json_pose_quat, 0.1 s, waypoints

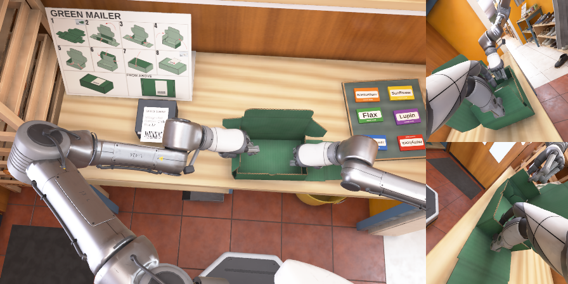R 506 -104 18, 19 1 -98, 0 100 1, 0, tips 19 44 121, 21 57 124, 7 49 67, -13 42 79. L 487 91 115, 5 -32 -95, -12 94 -32, 16, tips 16 -29 122, 17 -76 124, 7 -47 80, -11 -43 71. Base. Camera 128 144 1246, 33 3 -94, 7 -100 -1
{"right": {"position": [0.506, -0.104, 0.018], "rotation": [0.094, 0.002, 0.996, 0.004], "gripper": 0.000, "thumb": [0.019, 0.044, 0.121], "index": [0.021, 0.057, 0.124], "middle": [0.007, 0.049, 0.067], "ring": [-0.013, 0.042, 0.079]}, "left": {"position": [0.487, 0.091, 0.115], "rotation": [0.013, -0.061, 0.985, -0.164], "gripper": 0.016, "thumb": [0.016, -0.029, 0.122], "index": [0.017, -0.076, 0.124], "middle": [0.007, -0.047, 0.080], "ring": [-0.011, -0.043, 0.071]}, "base": [0.000, 0.000, 0.000]}

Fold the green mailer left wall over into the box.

{"right": {"position": [0.505, -0.106, 0.008], "rotation": [0.082, 0.003, 0.997, 0.001], "thumb": [0.020, 0.061, 0.113], "index": [0.022, 0.048, 0.120], "middle": [0.007, 0.048, 0.068], "ring": [-0.013, 0.044, 0.084]}, "left": {"position": [0.487, 0.119, 0.125], "rotation": [0.010, -0.068, 0.984, -0.162], "gripper": 0.024, "thumb": [0.015, -0.022, 0.122], "index": [0.016, -0.081, 0.123], "middle": [0.006, -0.047, 0.081], "ring": [-0.011, -0.043, 0.072]}}
